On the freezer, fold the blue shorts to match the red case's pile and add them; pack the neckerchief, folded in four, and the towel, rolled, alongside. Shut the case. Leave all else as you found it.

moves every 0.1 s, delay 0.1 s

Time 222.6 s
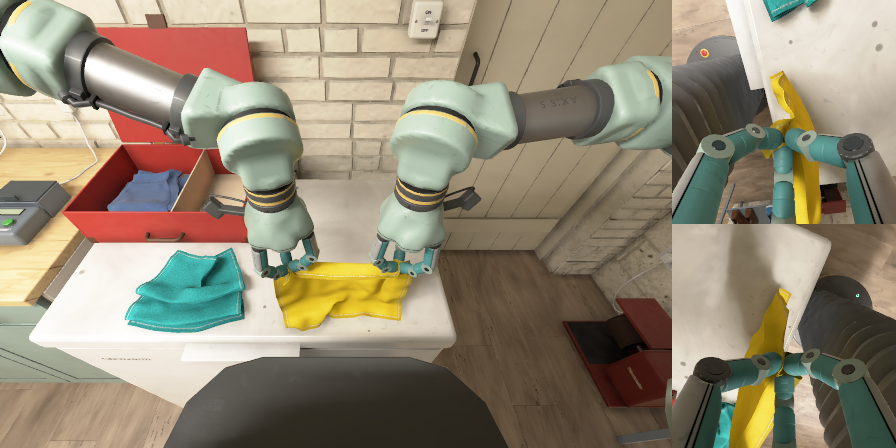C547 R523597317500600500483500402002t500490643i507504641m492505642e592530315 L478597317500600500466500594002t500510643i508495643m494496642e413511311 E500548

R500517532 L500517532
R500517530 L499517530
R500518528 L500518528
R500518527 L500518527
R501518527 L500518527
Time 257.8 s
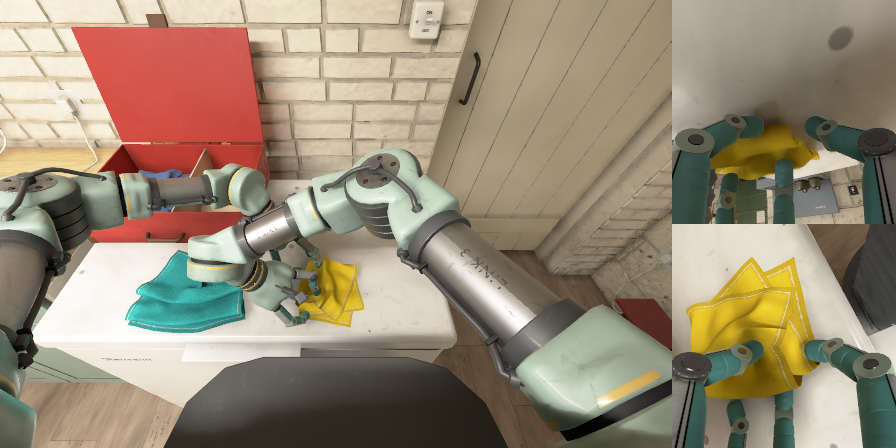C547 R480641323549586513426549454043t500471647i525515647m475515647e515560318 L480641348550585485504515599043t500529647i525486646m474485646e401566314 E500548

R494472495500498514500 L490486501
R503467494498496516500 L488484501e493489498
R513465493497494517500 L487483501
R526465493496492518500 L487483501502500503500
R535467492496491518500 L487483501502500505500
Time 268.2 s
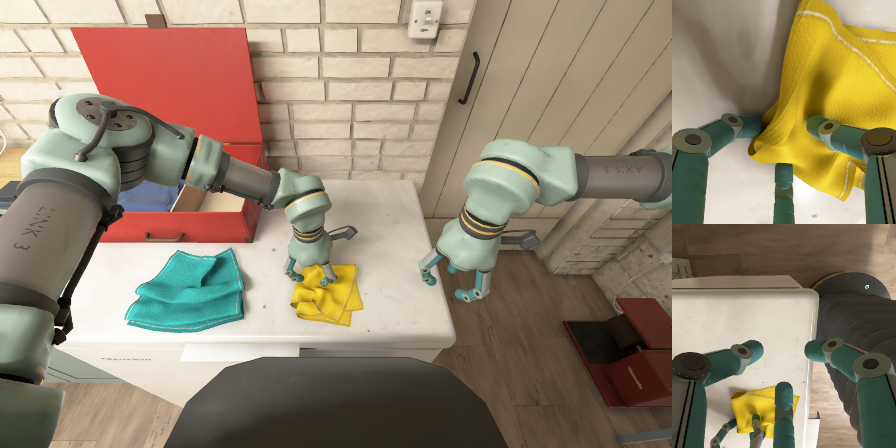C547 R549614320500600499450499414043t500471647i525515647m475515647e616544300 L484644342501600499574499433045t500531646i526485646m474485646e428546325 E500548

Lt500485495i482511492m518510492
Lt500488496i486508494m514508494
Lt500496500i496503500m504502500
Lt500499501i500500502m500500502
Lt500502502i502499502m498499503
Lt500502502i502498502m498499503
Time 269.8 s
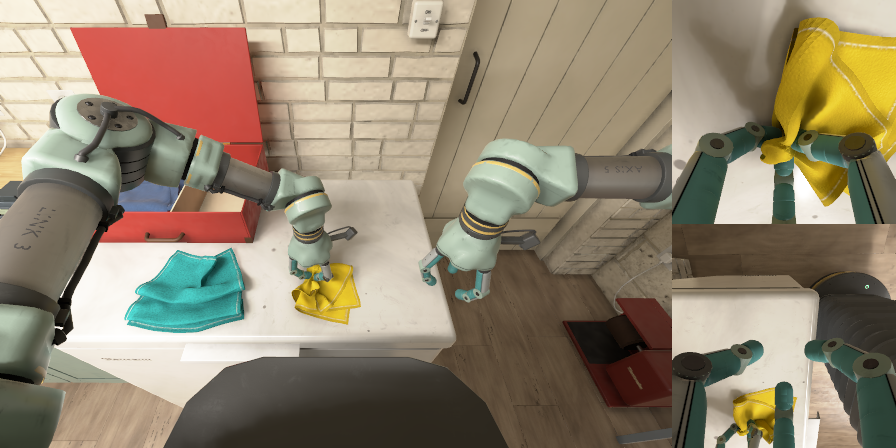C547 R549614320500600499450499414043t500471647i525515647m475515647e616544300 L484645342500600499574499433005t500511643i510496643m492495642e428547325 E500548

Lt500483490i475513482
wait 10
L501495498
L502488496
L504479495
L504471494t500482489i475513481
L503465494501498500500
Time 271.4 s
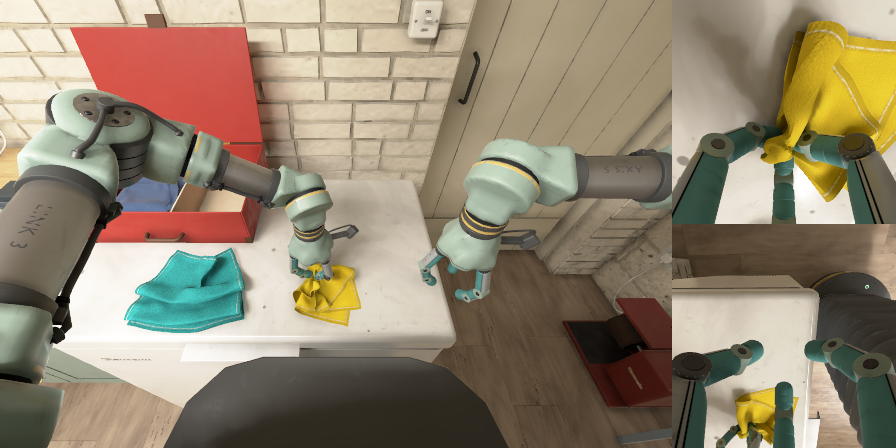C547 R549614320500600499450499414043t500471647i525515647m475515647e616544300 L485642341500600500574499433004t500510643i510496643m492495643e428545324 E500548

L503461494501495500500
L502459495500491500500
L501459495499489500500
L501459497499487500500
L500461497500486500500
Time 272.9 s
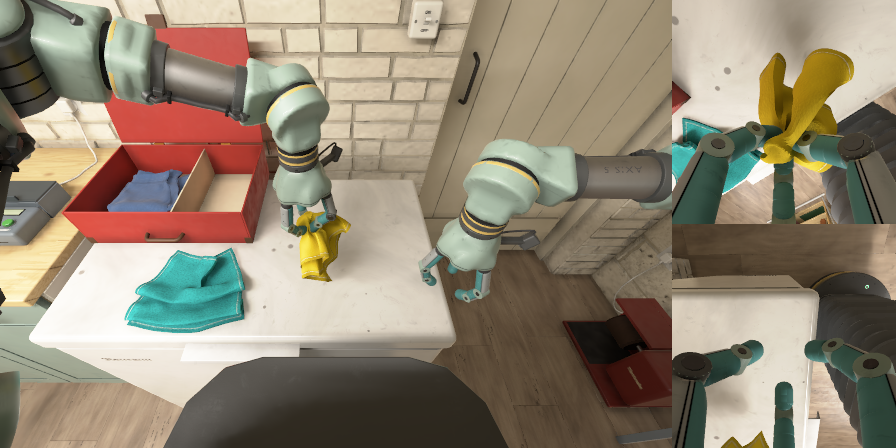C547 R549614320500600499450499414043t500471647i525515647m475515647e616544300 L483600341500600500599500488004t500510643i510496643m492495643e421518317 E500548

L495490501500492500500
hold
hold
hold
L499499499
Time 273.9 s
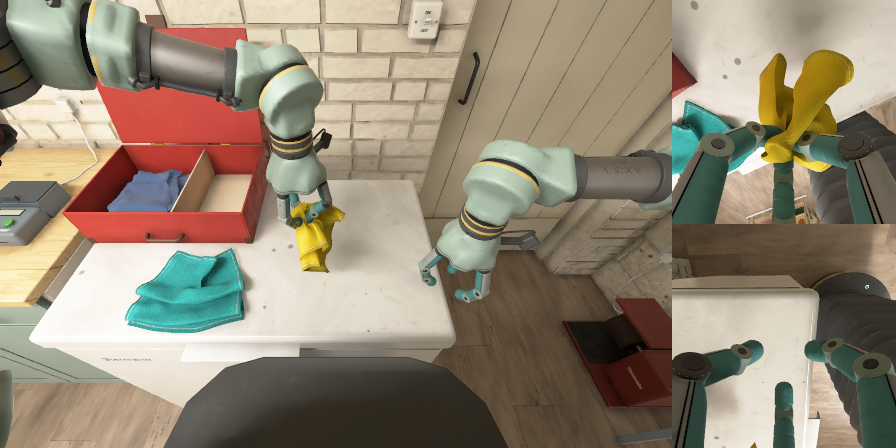C547 R549614320500600499450499414043t500471647i525515647m475515647e616545300 L481596342500600500600500500004t500510643i510496643m492495643e420515316 E500548

hold
L495494501500497500500
L491488503501494500500
L484481507502489499500
L479476510503485499500
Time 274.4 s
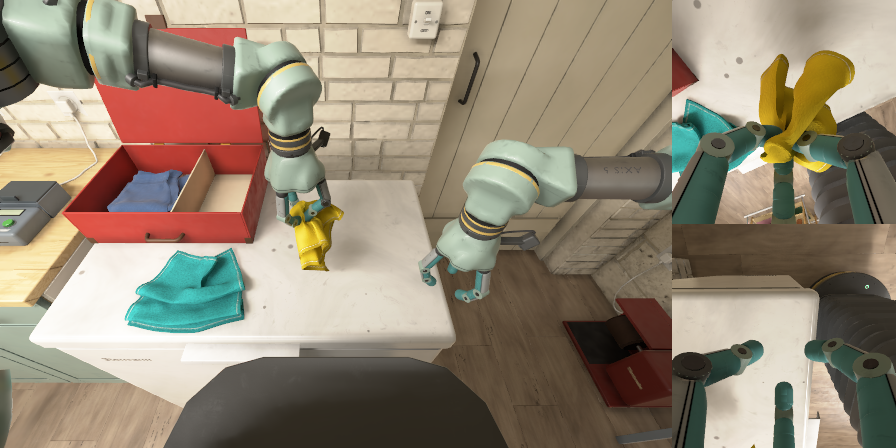C547 R549614320500600499450499414043t500471647i525515647m475515647e616545300 L480595343500600500600500503004t500510643i510497643m492495643e419515315 E500548

L475472513504481499500
L472471516504479499500
L471473517504479499500
L470476519504479499500
L470481520504480499500
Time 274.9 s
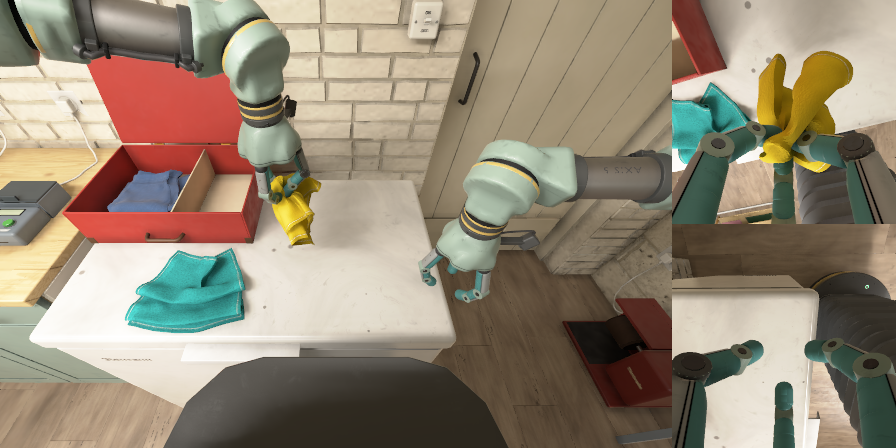C547 R549614320500600499450499414043t500471647i525515647m475515647e616545300 L471585349501600505596498528004t500510643i510497643m493495643e412510310 E500548

L469486521504481499500
L467490523505484499500
L466492524507487498500i474512481
L464494525508489498500
L464494526508489498500
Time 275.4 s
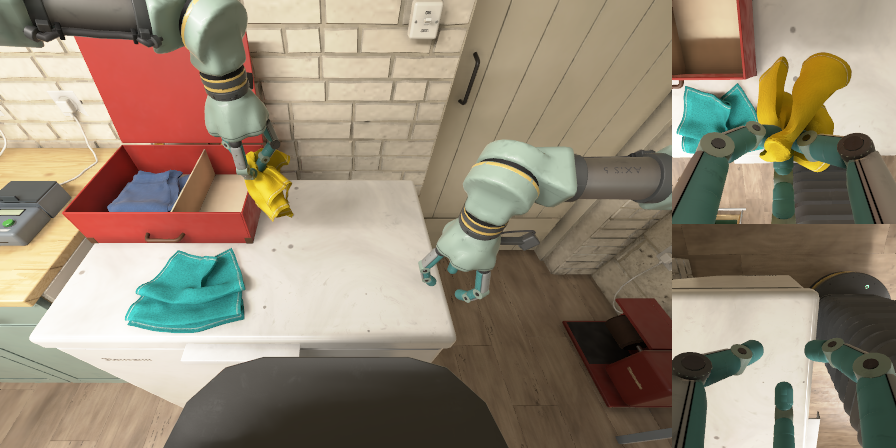C547 R549614320500600499450499414043t500471647i525515647m475515647e616545300 L458579359501599512586493551004t500510643i510497643m493495643e404509306 E500548

L463495528507489498500
L463495529507489498500
L463496531508490498500
L464496532508490498500
L465497532508490498500
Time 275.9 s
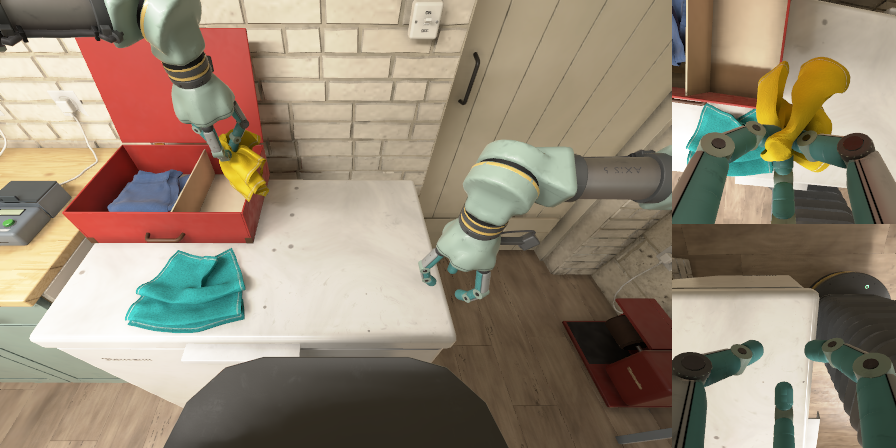C547 R549614320500600499450499414043t500471647i525515647m475515647e616545300 L443578371501598522577485562004t500510643i510497643m493495643e398512304 E500548

L466497532508489498500
L468498533508489498500
L471498534508490498500
L472500538508493498500
L473503541509496499500
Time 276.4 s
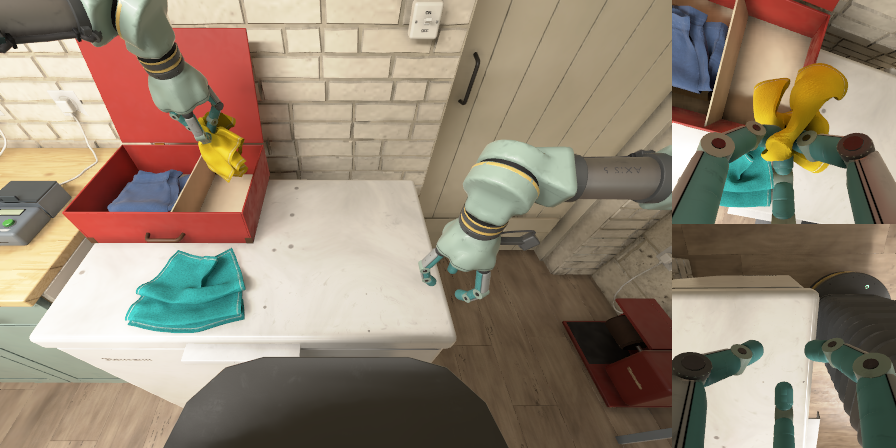C547 R549614320500600499450499414043t500471647i525515647m475515647e616545300 L429577385500595533566475571004t500510643i510497643m493495643e395516304 E500548

L474506544510498499500
L476509544510498499500
L479512538510498499500
L484514531510498499500
L490518520
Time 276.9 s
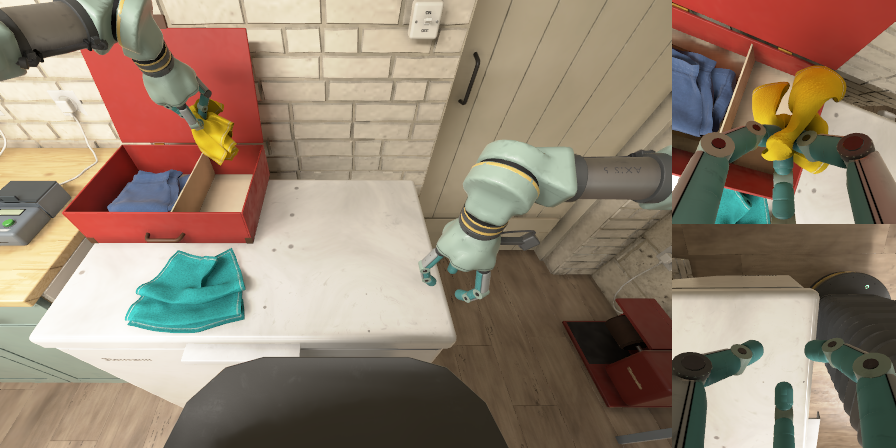C547 R549614320500600499450499414043t500471647i525515647m475515647e616545300 L419580403500590544562465570004t500510643i510497643m493495643e398524309 E500548

L495522512505499500500
L498530505
L499538503
L499544501
L499546500
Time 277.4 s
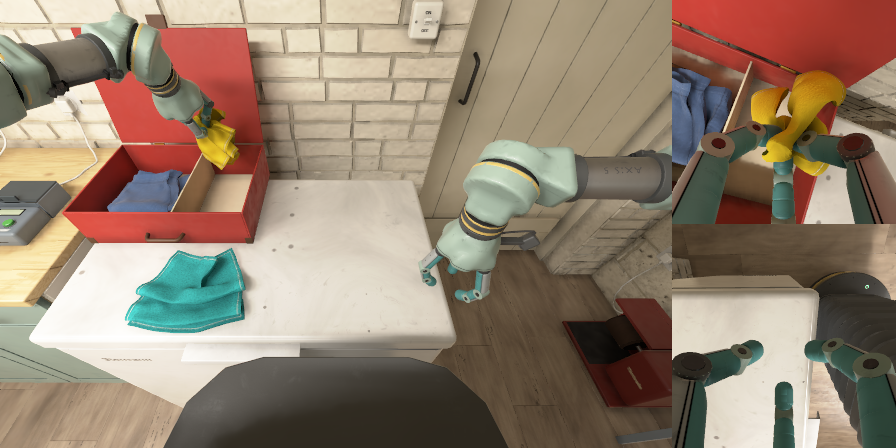C547 R549614320500600500450499414043t500471647i525515647m475515647e616545300 L416591410500587550562461568004t500510643i511497643m493495643e398532312 E500548

L500541499
L500533499
L500520498
hold
hold
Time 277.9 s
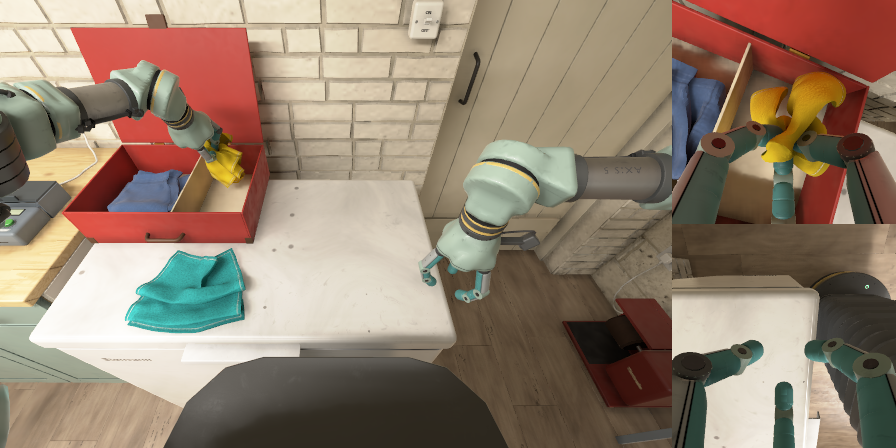C547 R549614320500600499450499414043t500471647i525515647m475515647e616545300 L416607410500587550562461568004t500510643i511497643m493495643e398541313 E500548

hold
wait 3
L502498498
hold
hold
hold
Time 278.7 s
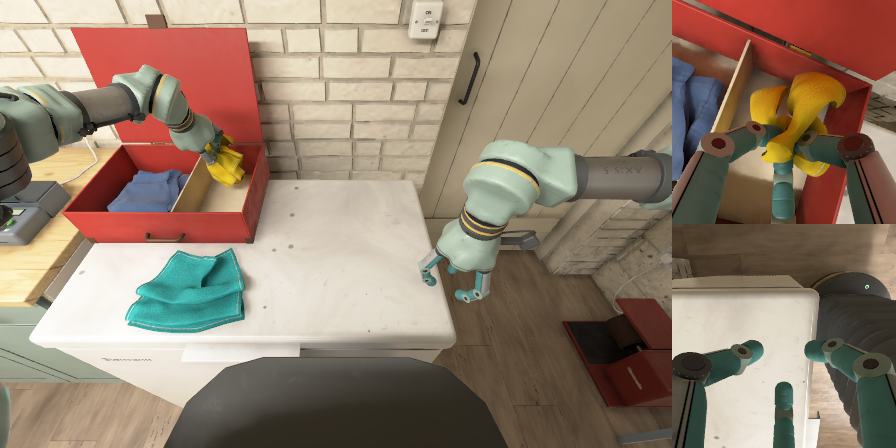C547 R549614320500600499450499414043t500471647i525515647m475515647e616545300 L416608410500587550562461568004t500510643i511497643m493495643e398542313 E500548

hold
hold
hold
hold
hold
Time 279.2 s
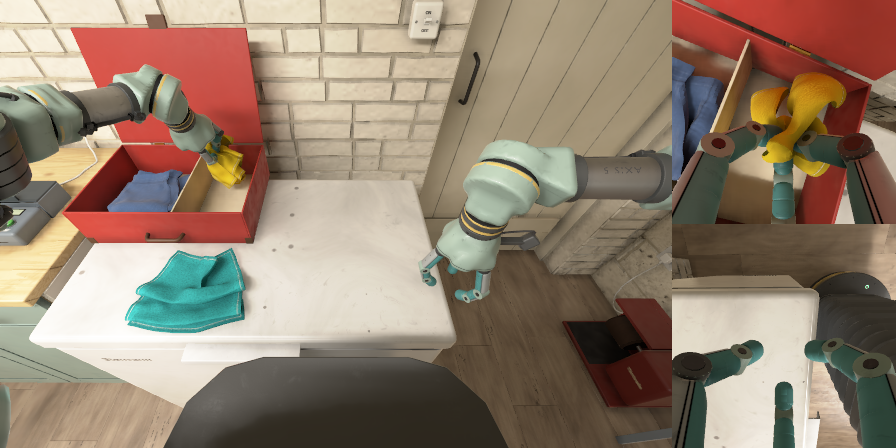C547 R549614320500600499450499414043t500471647i525515647m475515647e616545300 L416608410500587550562461568004t500510643i511497643m493495643e398542313 E500548

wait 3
L499502497
L499505496e504502503
L498510495
L498512494
L497515493
L496517491
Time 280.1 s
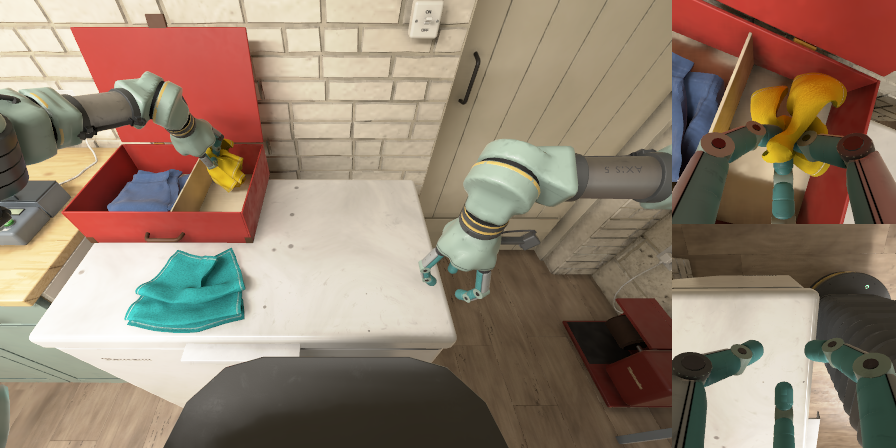C547 R549614320500600499450499414043t500471647i525515647m475515647e616544300 L416611409500587550562461568004t500510643i511497643m493495643e398542313 E500548

L496517490499500500500
L496516488497500501500
L496516487496500501500
L496515486496499502500
L496515485497499502500
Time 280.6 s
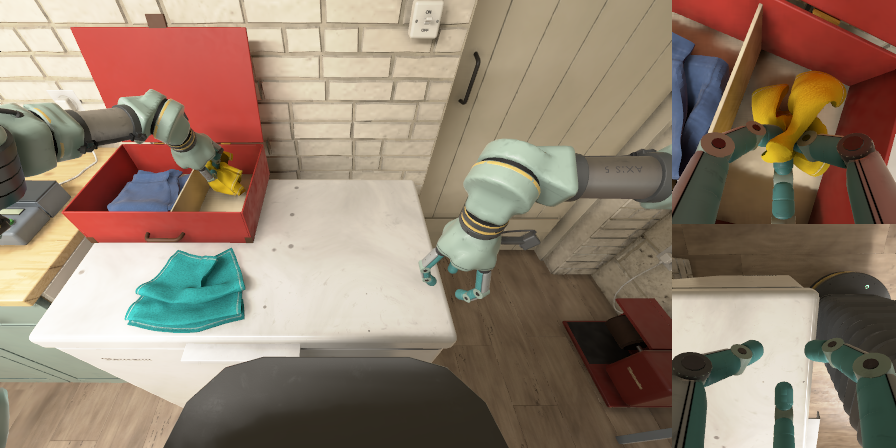C547 R549614320500600499450499414043t500471647i525515647m475515647e616544300 L414618405499588547562463569004t500510643i511497643m493495643e396545312 E500548

L497514485496499502500
L498514485495500502500
L499514486494500502500
L499515486493500502500
L499515486493499502500
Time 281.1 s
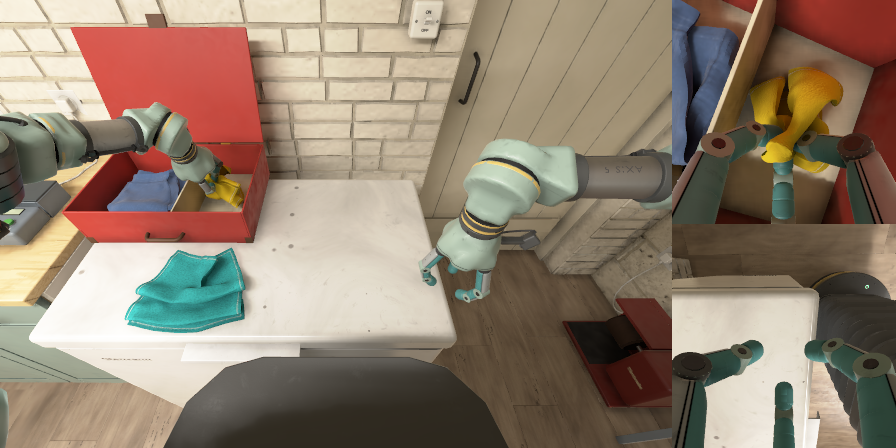C547 R549614320500600499450499414043t500471647i525515647m475515647e616544300 L413625400496591541562470572004t500510643i511497643m493495643e395546312 E500548

L499515486493499502500
L500513487493499502500
L500510489494500501500
L500508491496500501500
hold
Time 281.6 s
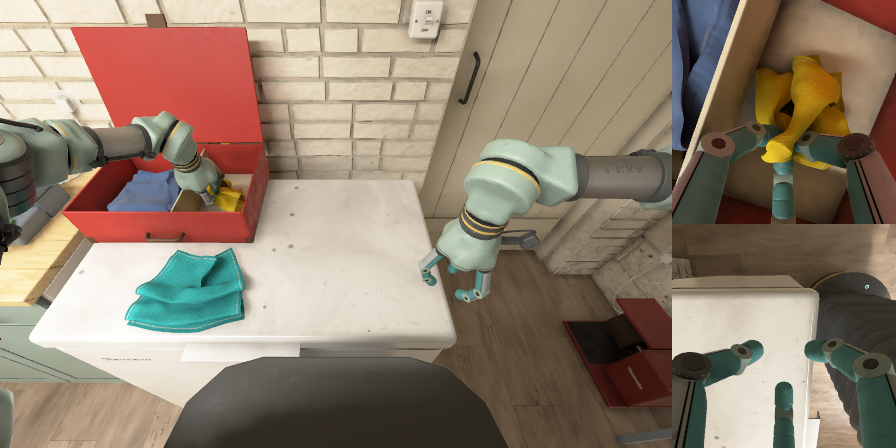C547 R549614320500600499450499414043t500471647i525515647m475515647e616544300 L412631395494594532562478575004t500510643i511497643m493495643e397548313 E500548

hold
L501499498499500500500
L501499498
hold
hold
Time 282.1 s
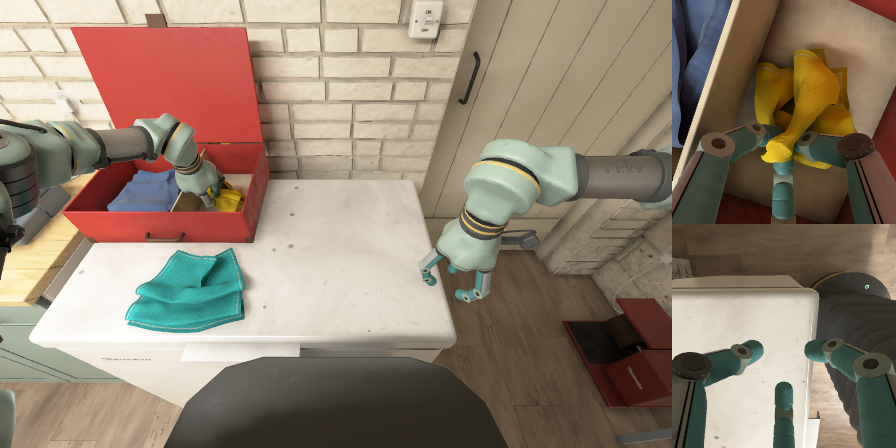C547 R549614320500600499450499414043t500471647i525515647m475515647e616544300 L412632394494595531563480575004t500510643i511497643m493495643e397549313 E500548

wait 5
L500500497499499500500
L499502495498498500500
L499505493496498500500
L499507491494497500500
L500509490492497501500
L500511488491496501500
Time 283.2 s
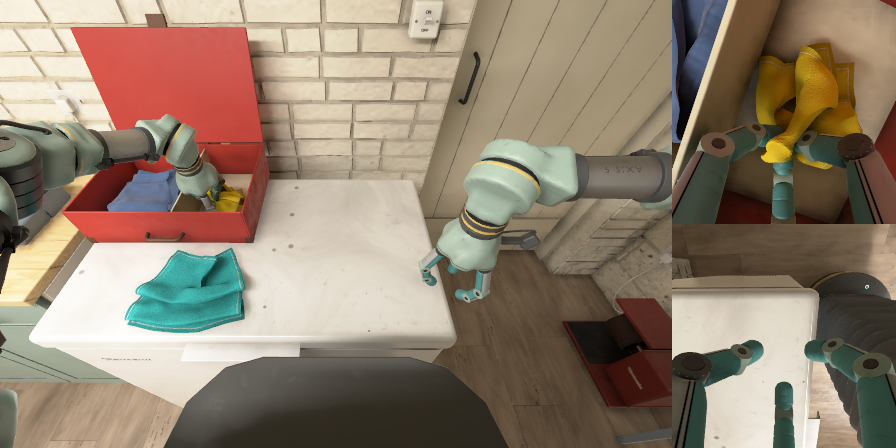C547 R549614320500600499450499414043t500471647i525515647m475515647e616544300 L412634393493596527561483577004t500510643i511497643m493495643e398550314 E500548

L500511488491496501500
L500511488490497501500
L500511489490497501500
L501510490490498501500
L502508491491498501500
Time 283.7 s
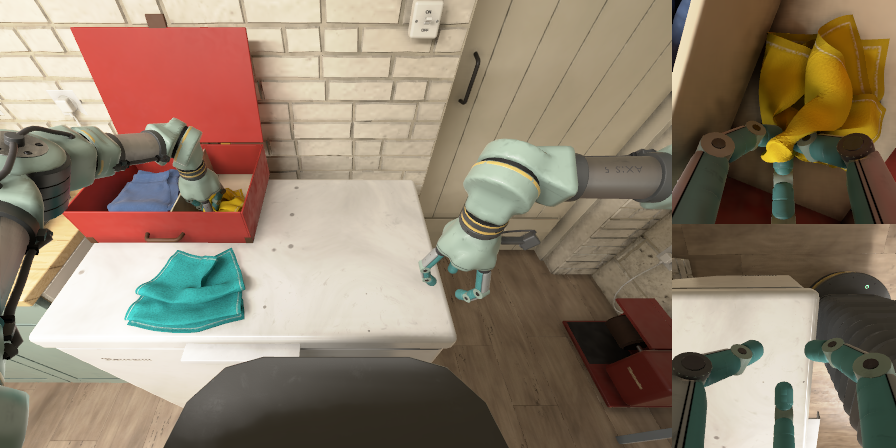C547 R549614320500600499450499414043t500471647i525515647m475515647e616544300 L412639388491599513557495582004t500510643i511497643m493495643e403553316 E500548

L502506492493499501500
hold
L501501496498500500500
hold
hold
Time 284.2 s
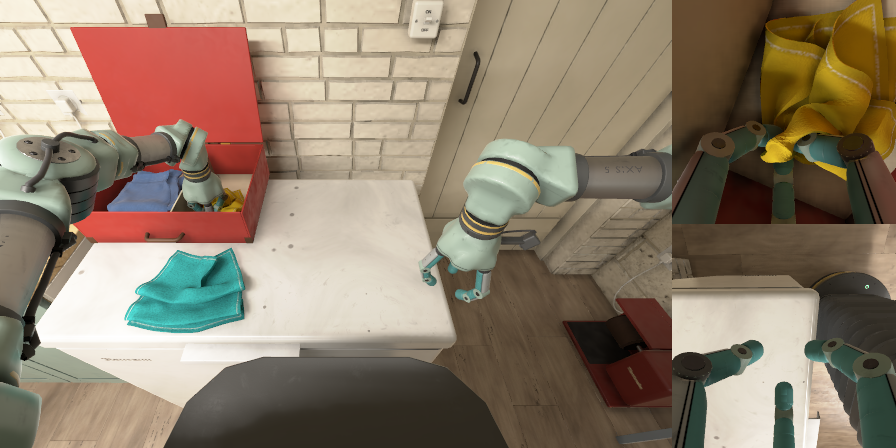C547 R549614320500600499450499414043t500471647i525515647m475515647e616544300 L412642386490599504556502583004t500510643i511497643m493495643e408556318 E500548

L500499498
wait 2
Lt500486492i477510484m520512485
L501499498t500499498i491502494m505504495
L501499499t500515503i509492502m487493503
L502499499t500521504i516488504m481489504
L502499500t500521504i519486504m479488505
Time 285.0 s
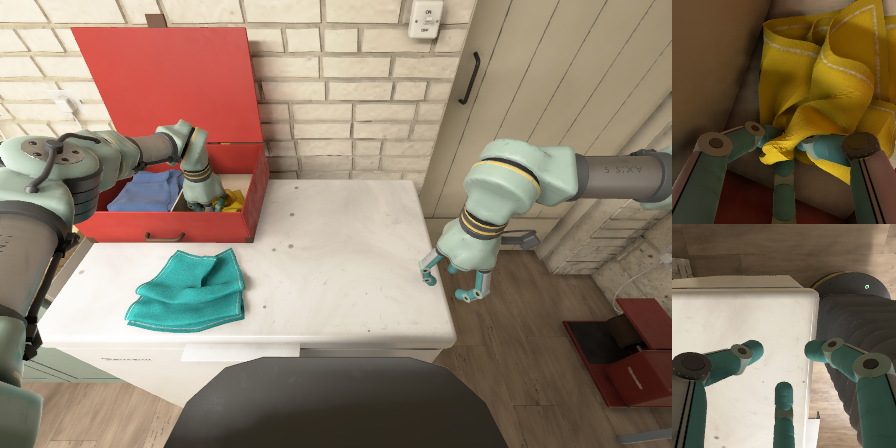C547 R549614320500600499450499414043t500471647i525515647m475515647e616544300 L413642386490599504556503583014t500517644i513494643m488493643e408556319 E500548

L502499500t500516502i512492502m487493502
L502499500t500510501m495497501
L501499500
Lt500502500i500501500m502501500
L501499499t500493498i493505498m508504497
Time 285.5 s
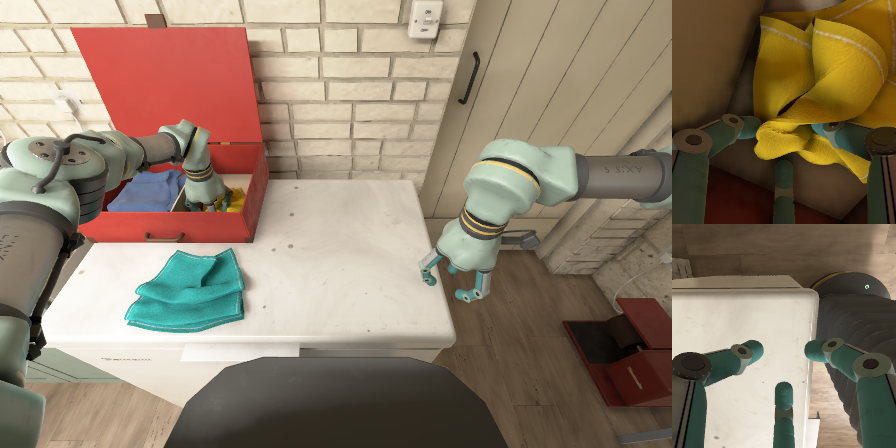C547 R549614320500600500450499414043t500471647i525515647m475515647e616544300 L413643387490599504556503583050t500536647i526484646m472484647e410557319 E500548

L501499499t500486496i486509495m515509494
L502498499t500481494i480512491m520511491
L501493498t500487496i487508494m513508494
L501487497t500495500i496502499m504502500
L500479496t500501502i502498503m497498503
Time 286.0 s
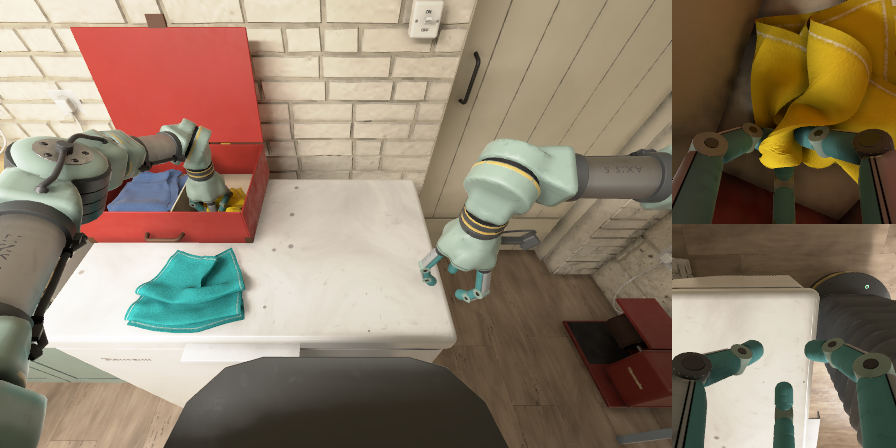C547 R549614320500600499450499414043t500471647i525515647m475515647e616544300 L414642387490599504556503583012t500518642i510495640m490494640e410557319 E500548

L500473495501500500500t500503503i504497504m496497504
L500467496504500499500m496498503
L501464495507500498500t500502502i504498503m496498503
L503463495509501496500
L504462496510501496500t500501501
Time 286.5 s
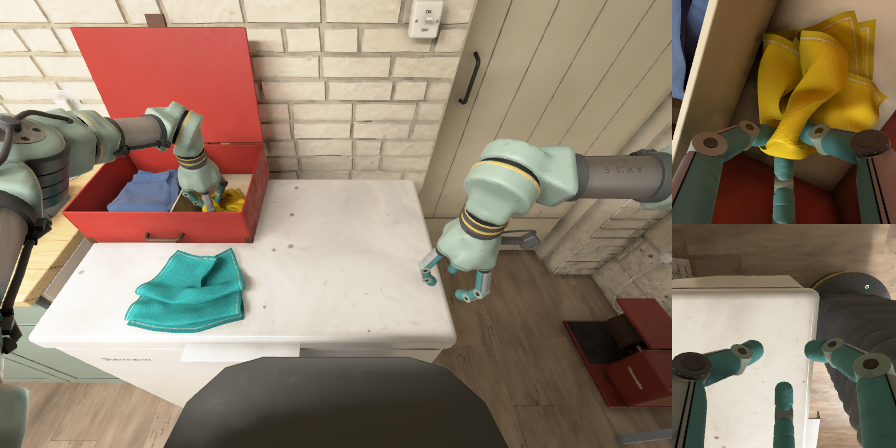C547 R549614320500600499450499414043t500471647i525515647m475515647e616544300 L414631386491599508556498583022t500522645i514492644m484491645e404548317 E500548

L504462497510501496500i501499501
L504462498510500496500
L504463501510500496500i501499501m499499501
L504464503509500497500
L503465506509501497500
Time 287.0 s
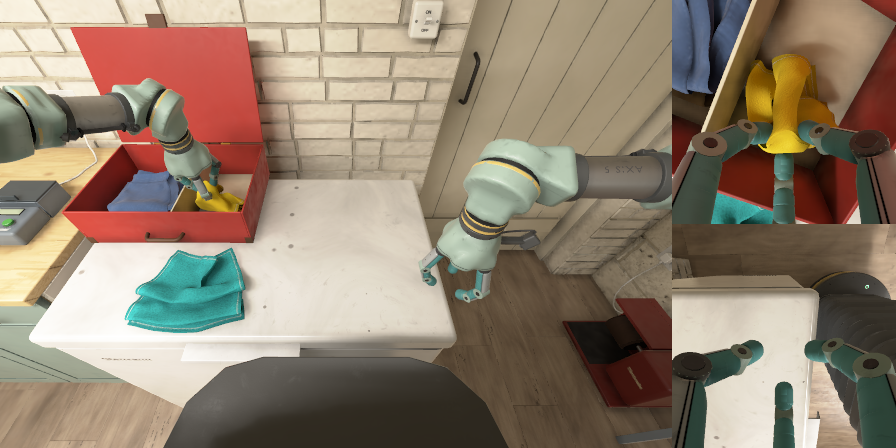C547 R549614320500600499450499414043t500471647i525515647m475515647e616544300 L416616387497597523556483581024t500522646i516491646m483490646e394538310 E500548

L503468506509501497500
L503473506508501498500t500503500i506497500m495497500
L502479505506500498500t500509500i511494500m490495500
L501486503m491495500
hold
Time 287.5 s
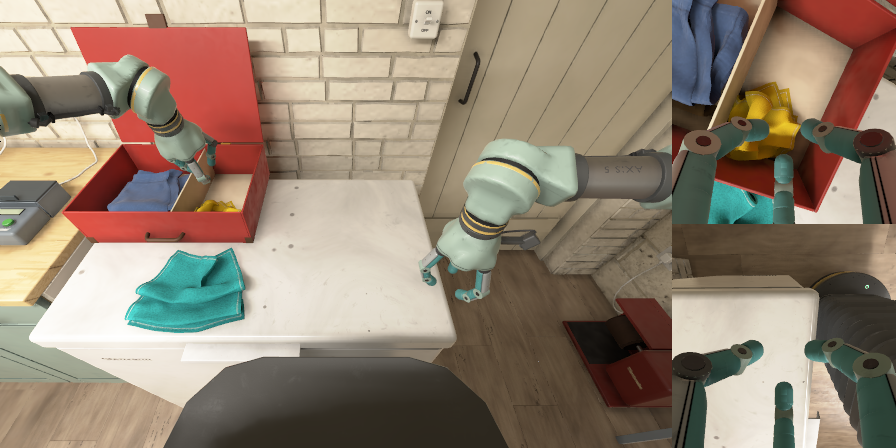C547 R549614320500600499450499414043t500471647i525515647m475515647e616544300 L417605390500594533556472578038t500528646i523487646m477487646e390533307 E500548

L500496499501500500500
L500498499
hold
hold
L501504499499500500500t500499500i498501499m502501499
L502510499497500500500t500495499i493504498m507504498
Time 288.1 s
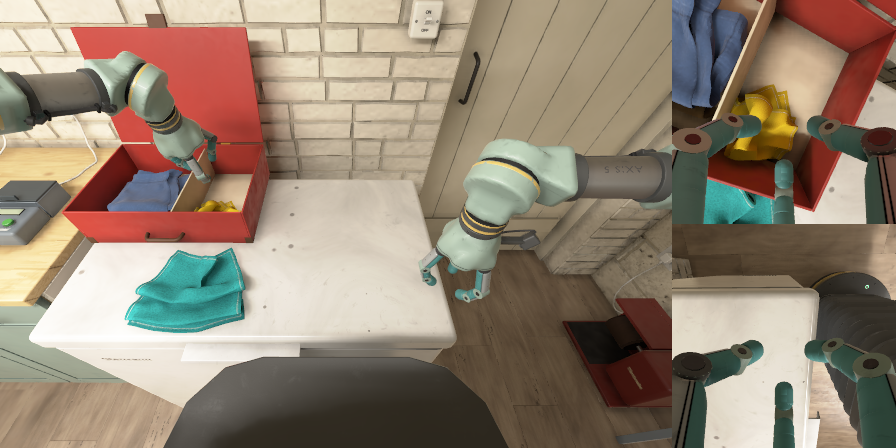C547 R549614320500600499450499414043t500471647i525515647m475515647e616544300 L417604390500594534556471578047t500531646i527484646m473485646e390532306 E500548

L504518500495500500500t500499500i498501500m503501500
L505523501494500500500t500494498i492505497m509505497
L506528502493500500500t500500501i500500501m500500501
L507531502492500500500t500495499i494503498m505503498
L507533502492500500500t500502501i502499501m498499501
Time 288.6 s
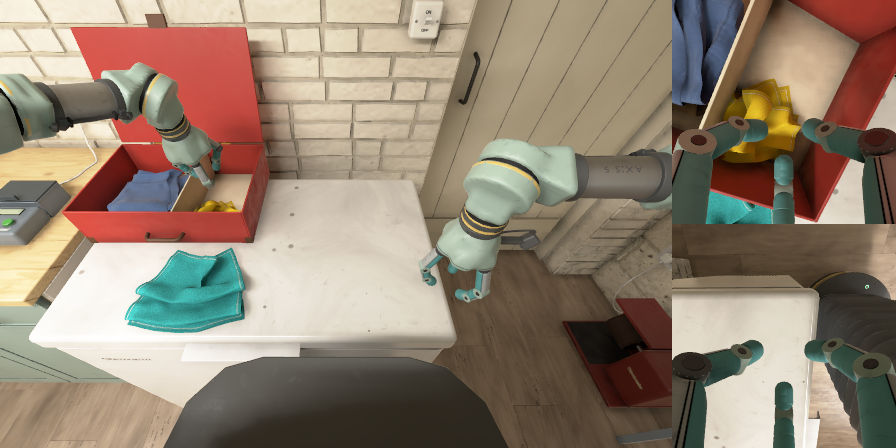C547 R549614320500600499450499414043t500471647i525515647m475515647e616544300 L419611391500596528556477580033t500527645i521488644m480488644e394536310 E500548

L507533502492500500500t500497499i496502499m504503499
L506533502492500500500t500501501i502499502m498499502
L507533502492500500500t500497500i498501500m503502500
L507534501492500500500t500502501i504498502m495497502
L508534501493500501500
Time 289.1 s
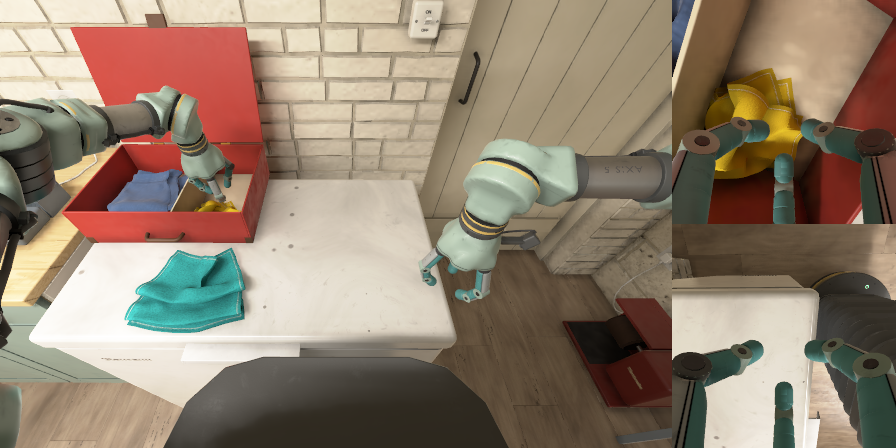C547 R549614320500600499450499414043t500471647i525515647m475515647e616544300 L421625392501599516556486582032t500526646i520488645m480489646e403546317 E500548

L506532500495500500500t500502501
L504529499497500500500
L501524499
L500519498
L500511498
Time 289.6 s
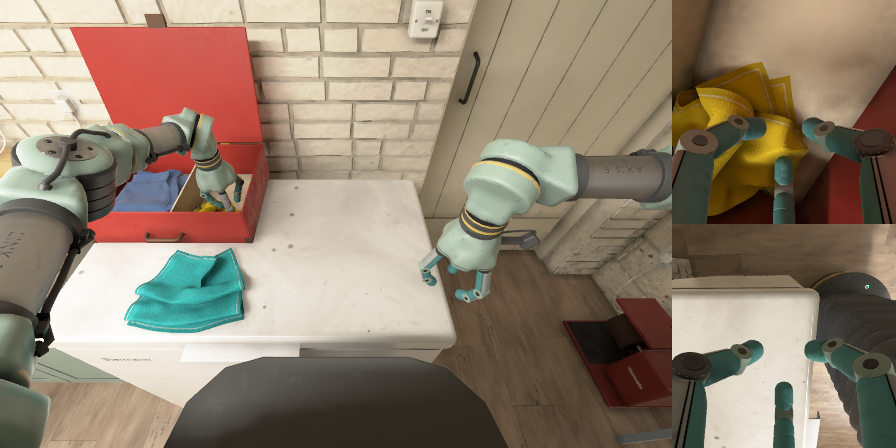C547 R549614320500600499450499414043t500471647i525515647m475515647e616544300 L423639393501600509556493583038t500527647i523487647m477487647e413557320 E500548

L500505497
hold
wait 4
Lt500498499i497501499m503502499
Lt500493498i491505497m509505497
Lt500497499i497502499m503502499
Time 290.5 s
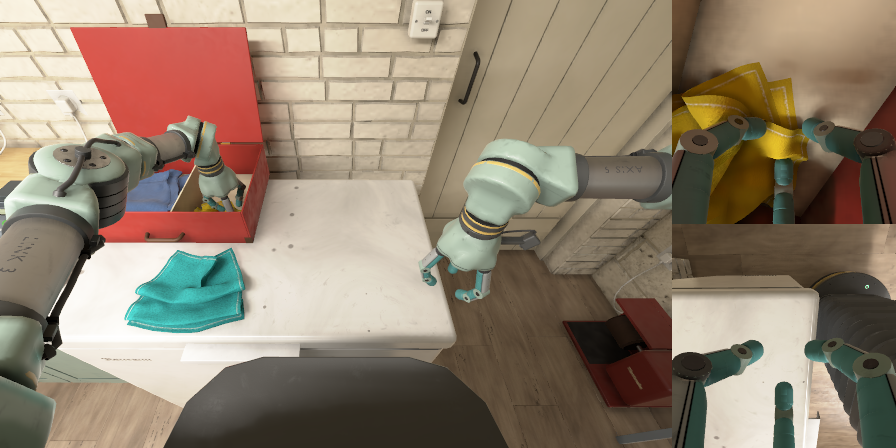C547 R549614320500600499450499414043t500471647i525515647m475515647e616544300 L423642393500600509556492583037t500527646i523487646m477487647e415560321 E500548

Lt500493498i491505497m509505497
Lt500501501i501499501m499499501
Lt500495499i493504498m507504498
L500499497t500502502i504498502m496498502
Lt500497499i496502499m504503499
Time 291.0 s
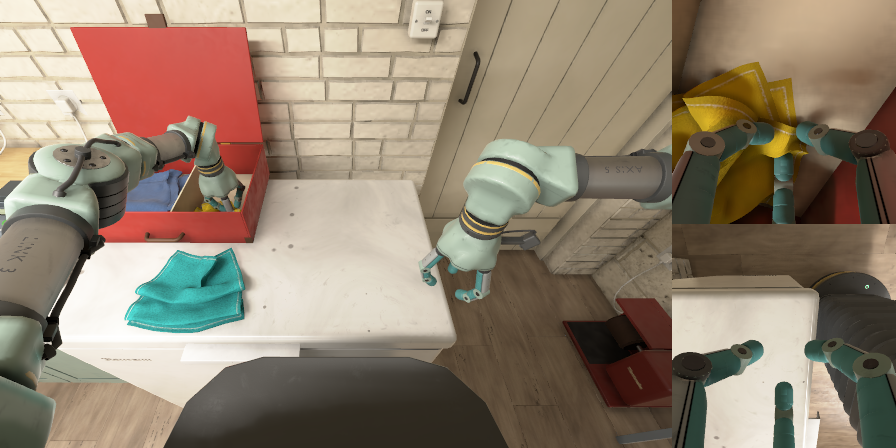C547 R549614320500600499450499414043t500471647i525515647m475515647e616544300 L423642393500600509556492583023t500521645i516491645m484490645e415560321 E500548

Lt500500501i503498502m497499502
Lt500497499i496502499m504502499
Lt500500502i502499502m498498502
Lt500497499i496502498m504502498
Lt500499501i501500501m499500501
Lt500496498i496503498m505503498
Lt500492496i490506495m510506495
Lt500487494i484509491m516509491
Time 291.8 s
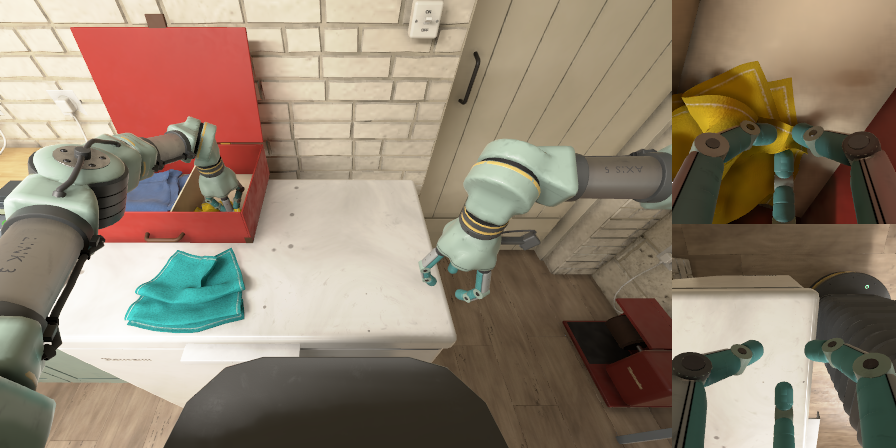C547 R549614320500600499450499414043t500471647i525515647m475515647e616544300 L423642393500600509556492583014t500516645i513493645m487493645e414560321 E500548

L499499497t500484491i480512486m520512486
Lt500484491i480511486m520511485
Lt500482490i478512484m523512483
L500499496t500482489i478511483m523512482
Lt500482489
Li478512483m524513482
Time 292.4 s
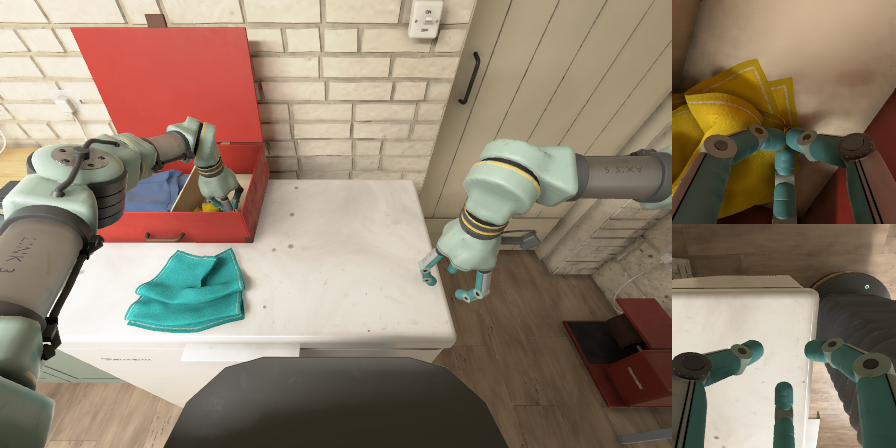C547 R549614320500600499450499414043t500471647i525515647m475515647e616544300 L423642393501600509556492583002t500510643i507497642m492496642e414560321 E500548

hold
hold
hold
Lt500481488
L500500497
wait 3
Lm524513481
hold
hold
L500498500501500500500
L499496503504500500500
L499494508507500500500
L499492512509500500500
